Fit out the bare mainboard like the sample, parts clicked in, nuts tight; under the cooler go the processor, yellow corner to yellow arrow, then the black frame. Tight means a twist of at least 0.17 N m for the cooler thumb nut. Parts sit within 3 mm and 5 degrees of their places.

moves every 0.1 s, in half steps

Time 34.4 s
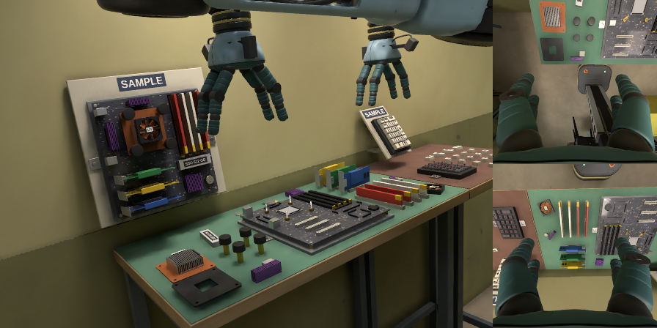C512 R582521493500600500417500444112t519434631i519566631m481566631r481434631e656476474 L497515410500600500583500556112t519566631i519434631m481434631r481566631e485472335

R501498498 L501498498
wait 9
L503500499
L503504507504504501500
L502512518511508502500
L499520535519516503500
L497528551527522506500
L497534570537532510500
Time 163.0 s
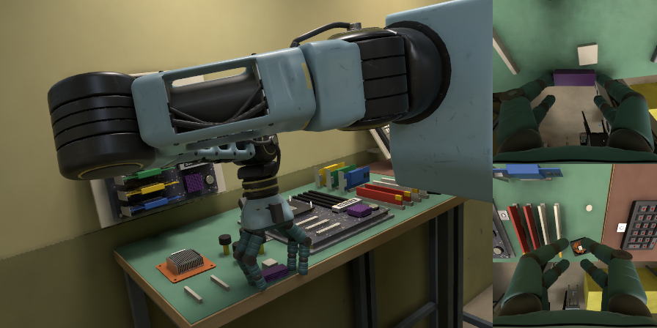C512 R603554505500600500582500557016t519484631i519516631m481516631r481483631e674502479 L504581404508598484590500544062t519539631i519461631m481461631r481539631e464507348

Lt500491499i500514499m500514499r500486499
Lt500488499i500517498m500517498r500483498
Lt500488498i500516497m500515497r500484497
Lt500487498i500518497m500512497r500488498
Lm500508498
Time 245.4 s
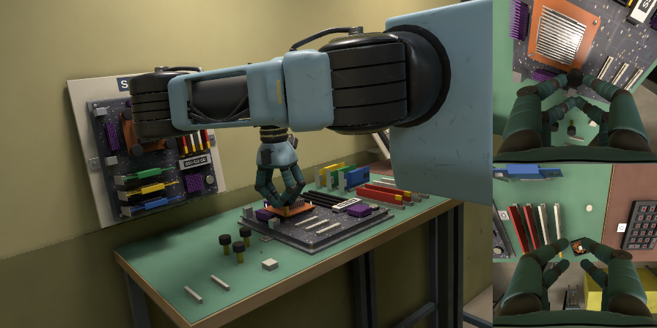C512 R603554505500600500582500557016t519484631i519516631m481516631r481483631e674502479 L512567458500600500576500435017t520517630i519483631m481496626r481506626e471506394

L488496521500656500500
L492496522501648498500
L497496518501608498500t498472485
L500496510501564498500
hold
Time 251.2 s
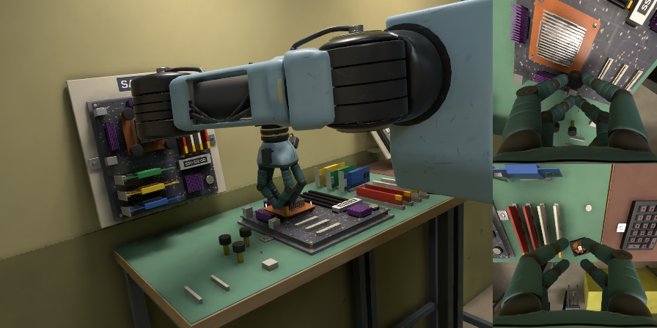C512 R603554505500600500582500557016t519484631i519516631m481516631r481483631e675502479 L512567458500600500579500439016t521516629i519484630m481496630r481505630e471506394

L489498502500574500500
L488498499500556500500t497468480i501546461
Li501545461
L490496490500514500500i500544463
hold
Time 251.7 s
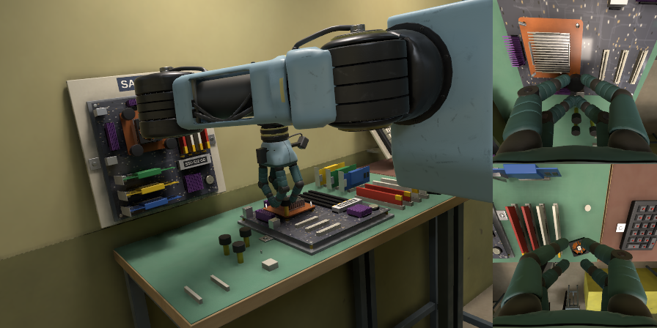C512 R603554506500600500583500556016t519484631i519516631m481516631r481483631e675502479 L513567460500600500558500418013t520515629i519486629m481496630r481505630e471506394

hold
hold
Lt499483492i500526485m500528481r500473482
Lt501500500i500499500m500499500r500499500
Lt500502500i500498500m500498500r500502500
Lt499504500i500497500m500496500r500504500
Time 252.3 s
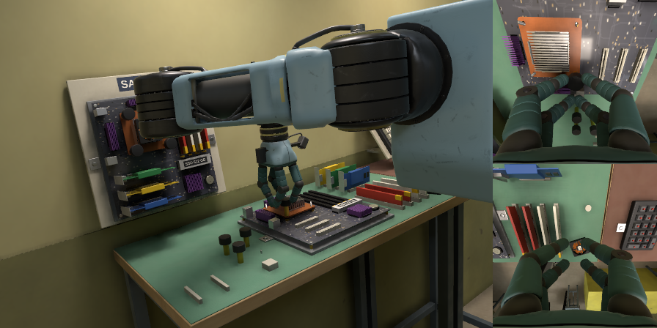C512 R603554505500600500582500557016t519484631i519516631m481516631r481483631e674502479 L512567460500600500557500418019t521518630i519483630m481493631r481507631e471506394

Lt499506500i500496500m500490500r500511500
Lt499507501i500495500m500486500r500513500
Lt499507501i500495500
Lt499501501i500499501r500507500
Lt499496501
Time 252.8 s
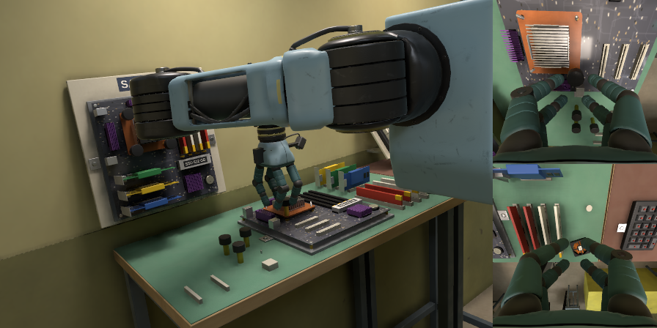C512 R603554505500600500582500557016t519484631i519516631m481516631r481483631e674502479 L511567459500600500557500418033t519526630i519477630m481480631r481520631e471506394

hold
hold
Lt500499500
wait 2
Lt500495500i500505500m500505500r500496500
hold
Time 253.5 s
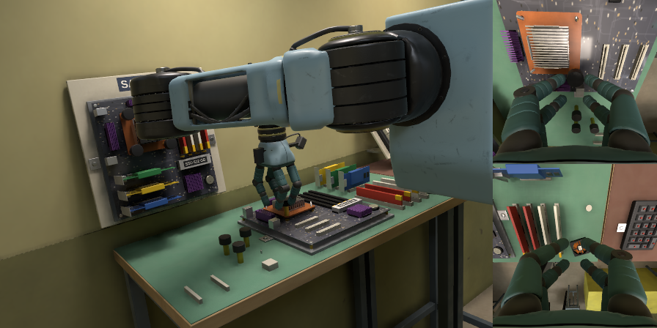C512 R603554505500600500582500557016t519484631i519516631m481516631r481483631e675502479 L511567459500600500557500418023t518520631i519480631m481481631r481520631e471506394

Lt500495500i500505500m500505500r500496500
Lt500501500i500501500m500505500r500496500
Lm500505500r500496500
Lm500505500r500496500
Lm500505500r500496500
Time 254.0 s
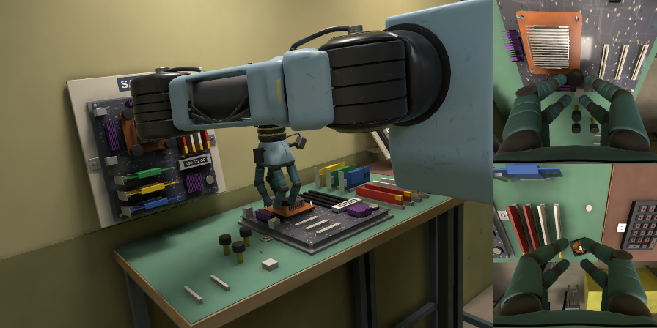C512 R603554505500600500582500557016t519484631i519516631m481516631r481483631e675502479 L511567459500600500557500418023t518520632i519481632m481488631r481514631e471506394

L499500497m500505500r500496500
Lm500505500r500496500
Lm500505500r500496500
Lm500505500r500496500
Lr500496500
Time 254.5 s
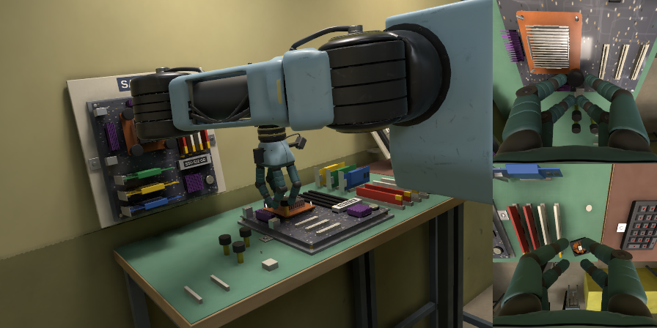C512 R603554505500600500582500557016t519484631i519516631m481516631r481483631e675502479 L511567459500600500557500418023t518520632i519481631m481494631r481509631e471506394

Lt500498500i500502500m500501500r500499500
Lt500484494i500523490m500520488r500480489
Lt500471485i500541474m500537470r500463472
Lt500463476i500549458m500544453r500456455
L498498499501514498500t500465477m500543455r500457457
L498498503501538498500m500543455r500457457
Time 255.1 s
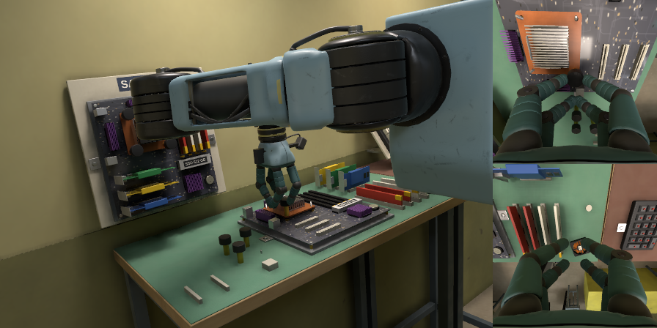C512 R603554505500600500582500557016t519484631i519516631m481516631r481483631e675502479 L511567459500600500556500417017t518517630i519484631m481497630r481506630e471506394

L497498505500546500500
L497498505500538500500
Le501490503
hold
hold
